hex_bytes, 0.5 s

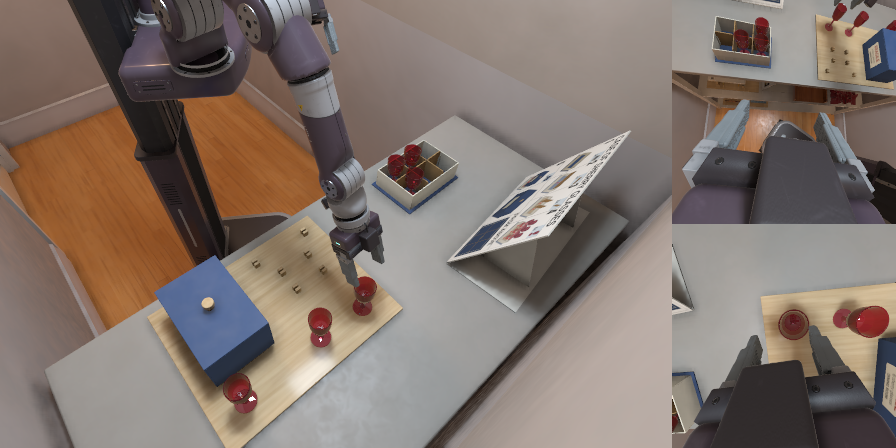R 69 705 431, 24 94 -24, -70 -1 -71, 68. L -42 544 995, 30 73 -61, -83 -11 -54, 94. Base. Camera 845, 1 79 61, 100 -1 0

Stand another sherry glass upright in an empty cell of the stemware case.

83A8868117F37EC85145A800800800800800800000800800800
